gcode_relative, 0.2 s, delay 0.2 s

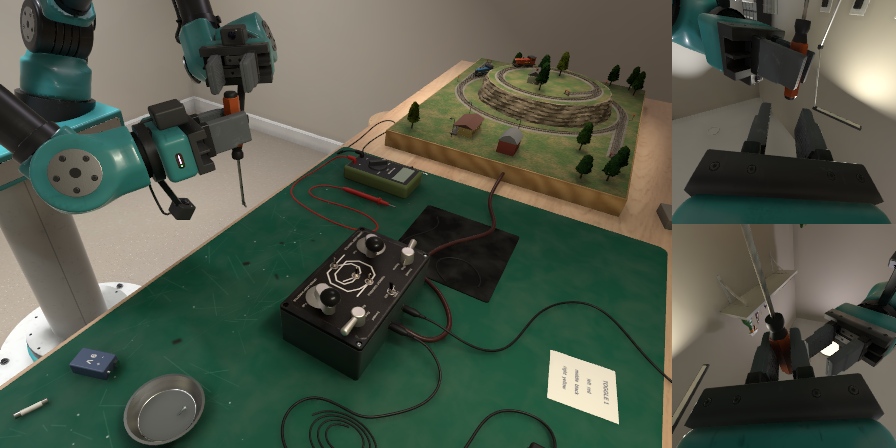R 830 -81 220, 46 88 11, -88 47 -8, 17. L 793 -40 263, 52 -85 5, 85 52 9, 32. Camera 1196 -488 465, -37 71 -60, 87 49 4

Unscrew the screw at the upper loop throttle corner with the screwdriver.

T1 G91 G1 X0.3 Y-0.1 Z0.0 A0.0 B0.0 C0.0 S0.3
T2 G91 G1 X0.8 Y-0.8 Z-0.1
